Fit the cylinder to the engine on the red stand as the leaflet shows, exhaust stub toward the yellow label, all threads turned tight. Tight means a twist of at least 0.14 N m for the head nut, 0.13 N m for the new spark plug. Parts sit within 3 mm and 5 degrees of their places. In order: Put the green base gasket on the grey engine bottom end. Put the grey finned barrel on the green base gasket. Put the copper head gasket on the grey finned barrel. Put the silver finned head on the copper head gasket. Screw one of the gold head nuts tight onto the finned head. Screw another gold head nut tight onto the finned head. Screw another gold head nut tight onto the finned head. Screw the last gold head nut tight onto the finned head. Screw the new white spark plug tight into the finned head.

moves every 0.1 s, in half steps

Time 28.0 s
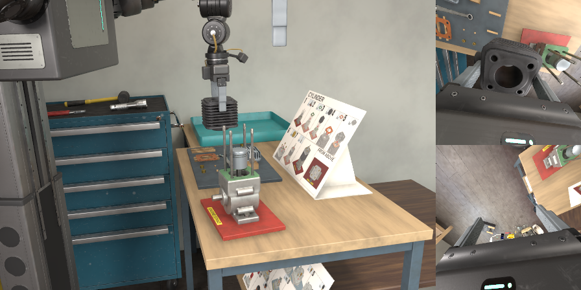C516 R523505421500600500511500599110e464426401 L496556548499600500520501402100e500461603

hold
hold
hold
hold
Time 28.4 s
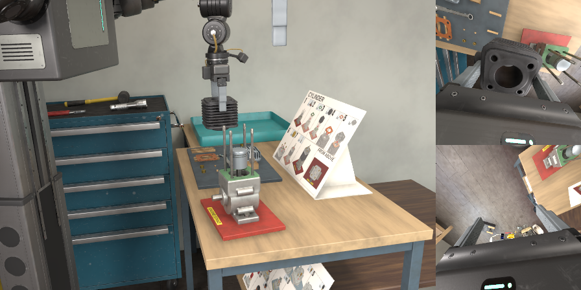C516 R523505422500600500511500599110e464426401 L496556549500600500520500402100e499460602

hold
hold
L497492500
hold
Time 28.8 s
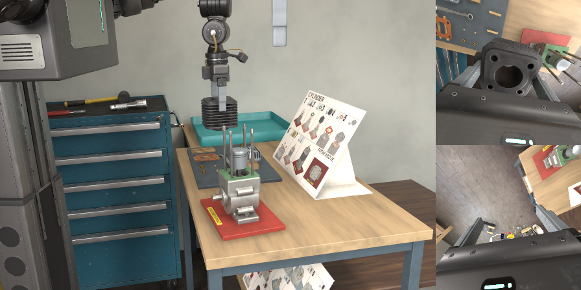C516 R523505421500600500511500599110e464426401 L496556548500600500520500402100e499460602

hold
hold
L502478487502484499500
L505464475502468499500
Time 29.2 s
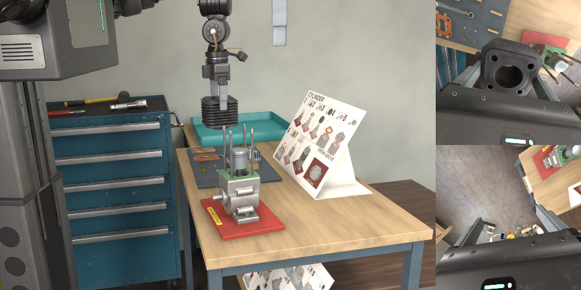C516 R523505422500600500511500599110e464426401 L497554547500600501527501404100e500460602

L507458465499462498500
L505460466499462498500
L506460468500460500500
L508460469500460500500e499468472
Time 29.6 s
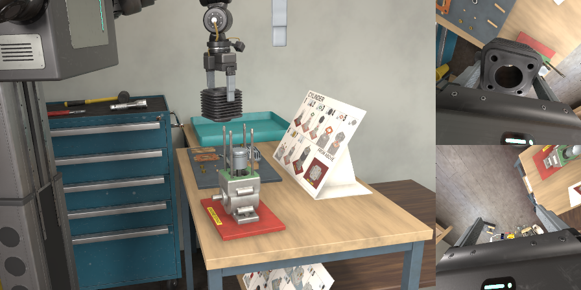C516 R523505421500600500511500599110e464426401 L498547540500600501553501415100e500455597

L508462467500462500500e497456466
L508462467499462498500e494456466
L508462464500462497500e495464467
L507464465502462499500e497472469
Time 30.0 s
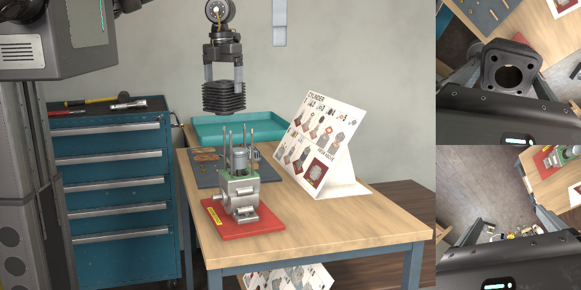C516 R523505421500600500511500599110e464426401 L500541533500600501575500433100e500448590

L508466464500462500500e498478467
L508468464500462500500e498480470
L510470462499462498500e498486467
L510472460499462498500e500490466
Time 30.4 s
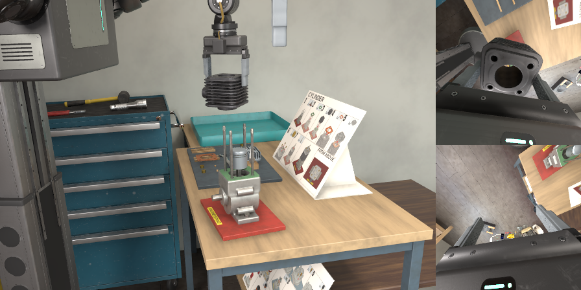C516 R523505421500600500511500599110e464426401 L503536526500600501590500457100e499444583

L510476457499462498500e500492463
L509482458500462500500e494482457
L510488457500460500500e493480453
L512494455499460498500e496488453
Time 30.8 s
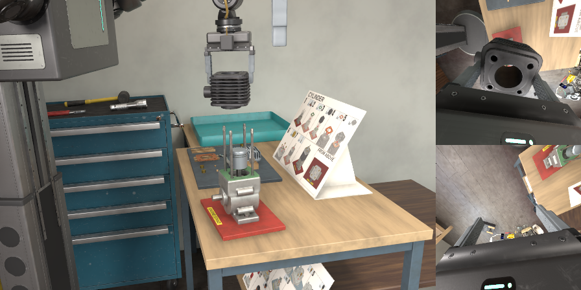C516 R523505421500600500511500599110e464426401 L505534517500600501599500485100e499442575

L510502457499462498500e500504457
L508510461500462500500e504516459
L507518465500462500500e506522461
L508522469500462500500e505524466
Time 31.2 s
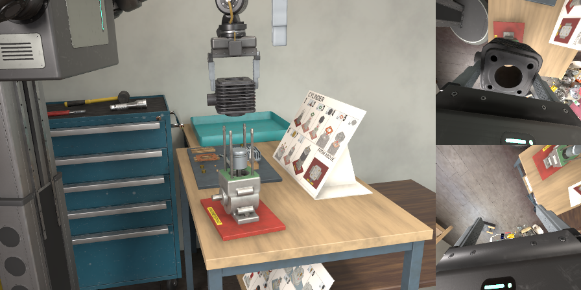C516 R523505421500600500511500599110e464426401 L507537509500600501600500509100e500445566

L504526478500468500500e506528476
L502522485498474501500e505524485
L499510493e503514495
L499498498499496498500e500502497
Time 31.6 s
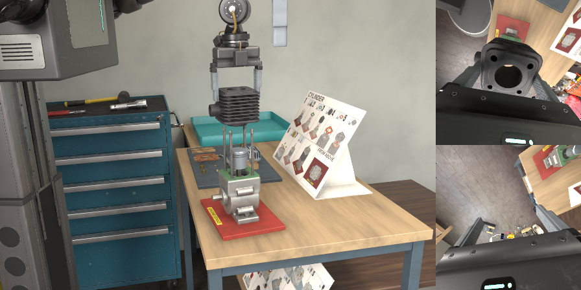C516 R523505421500600500511500599110e464426401 L508543506499600500596501528100e501451562

Le499496498
L497492500500500500500
hold
hold
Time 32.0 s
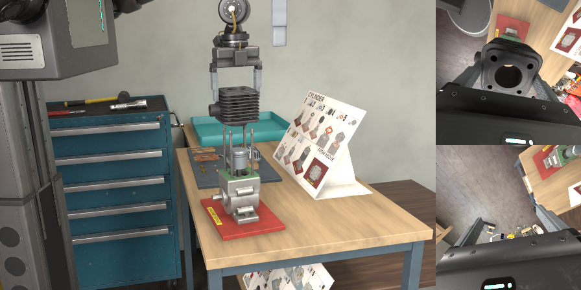C516 R523505421500600500511500599110e464426401 L508543506500600500596500528100e501451562

L498504501500498500500
L498514501
L498518501
L498514501
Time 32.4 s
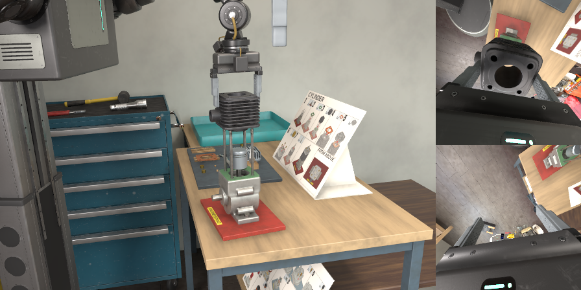C516 R523505421500600500511500599110e464426401 L508547506500600500596500529100e502453562

L498510501
L497506500
L497506500
L497504500
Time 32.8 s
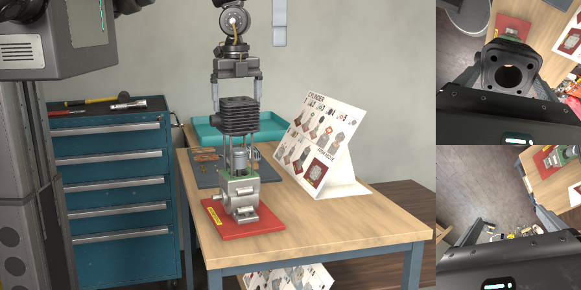C516 R523505421500600500511500599110e464426401 L508549506500600500596500529100e502456562

L497500500
hold
hold
L498512501e502508499
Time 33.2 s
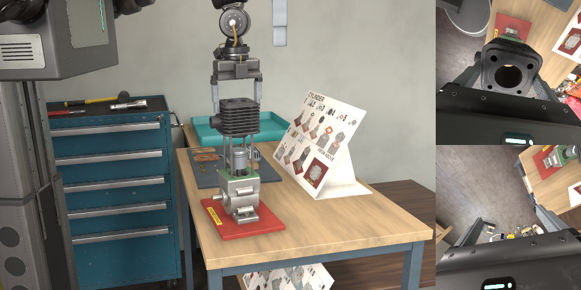C516 R523505421500600500511500599110e464426401 L508551506500600500596500529100e503456562

L498534501e505526496
L498550501e506538495
L498552501e505538493
L497554500e503538492
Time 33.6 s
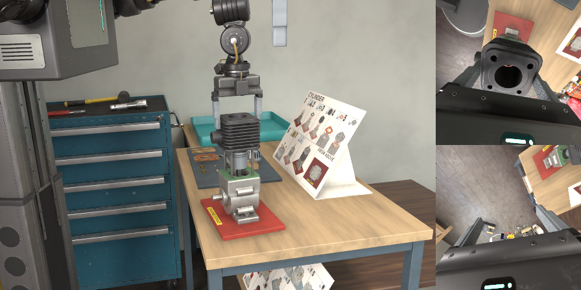C516 R523505421500600500511500599110e464426401 L509561506500600500596500529100e504464560

L497554500e502538490
L497554500e502534490
L497552500
L498544501
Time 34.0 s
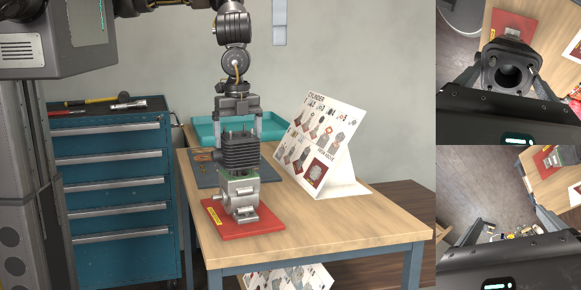C516 R523505421500600500511500599110e464426401 L508573506500600500596500528100e504472558

L498534501
L497518500
L497510500
L497502500
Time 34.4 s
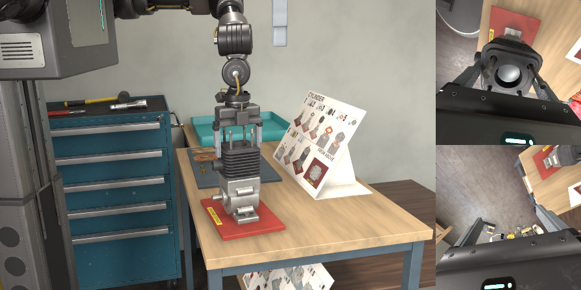C516 R523505421500600500511500599110e464426401 L508580506500600500596500528100e504477557

hold
L498496501498500501500
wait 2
L498502501498500501510
hold
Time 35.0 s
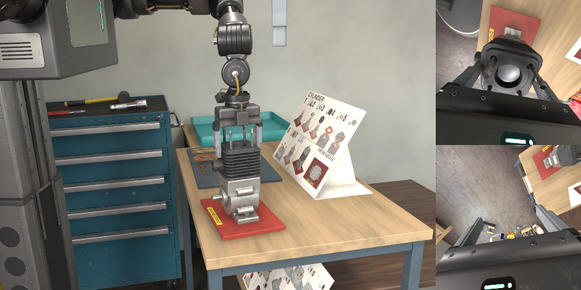C516 R523505421500600500511500599110e464426401 L508580506500600500596500529101e504478557

hold
hold
L498496501500500500500
L498476501
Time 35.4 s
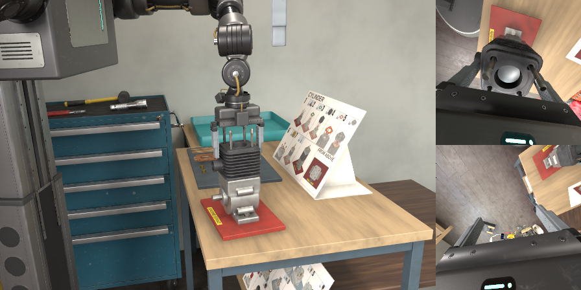C516 R523505421500600500511500599110e464426401 L508580506500600499596501529110e504478558

L500450500
L500420500e499438508
L497402503500502500500e496422511
L494398521502512499500
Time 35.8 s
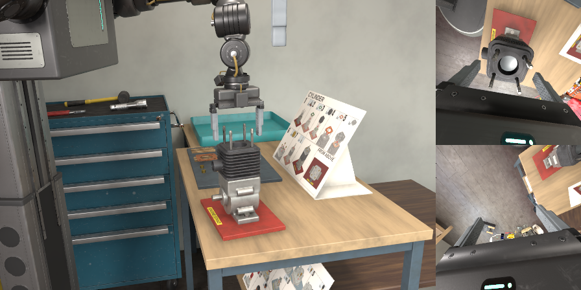C516 R523505421500600500511500599110e464426401 L508566506500600499596500528110e504466560

L490410546501522502500
L483436578501532502500
L477468599501538502500
L475500612500540500500
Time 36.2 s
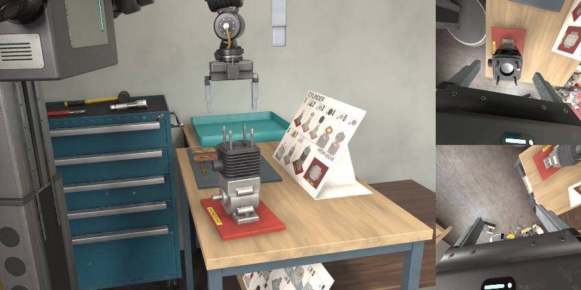C516 R522505421500600500511500599110e464426401 L505552520500600500600500508110e503455575

L477522610500538500500e493504599
L476536606501538502500e491512593
L476542603501538502500e488522590
L476546603501540502500e484528588
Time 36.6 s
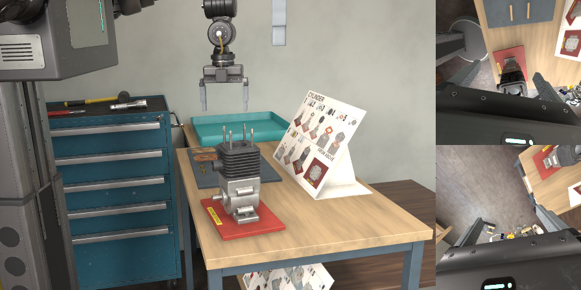C516 R523505421500600500511500599110e464426401 L501557539500600500599500483110e501457595

L477550602500540500500
L477552602500538500500
L476552600500538500500e466550598
L476552600500538500500e456560602
